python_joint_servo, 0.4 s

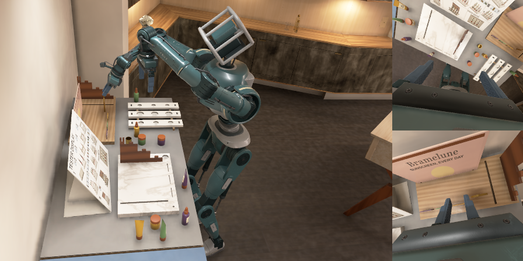R joints 115 62 -123 103 73 -60 61, 551 -361 171, 49 -12 -86, -25 -97 -1, 30. L joints 124 15 -86 64 116 -115 56, 466 81 451, 0 0 -100, 0 -100 0, 110. Torso joints 437. Base. Camera 906 1378 1188, -39 -72 -58, -90 41 10
right.servo_j([2.014, 1.078, -2.139, 1.791, 1.271, -1.054, 1.065])
right.gripper.move(0.030)
left.servo_j([2.169, 0.268, -1.495, 1.111, 2.023, -2.016, 0.971])
left.gripper.move(0.110)
torso.move(0.437)
base.move(0.000, 0.000, 0.000)

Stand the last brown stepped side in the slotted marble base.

right.servo_j([1.973, 1.205, -2.101, 1.582, 1.344, -0.967, 0.730])
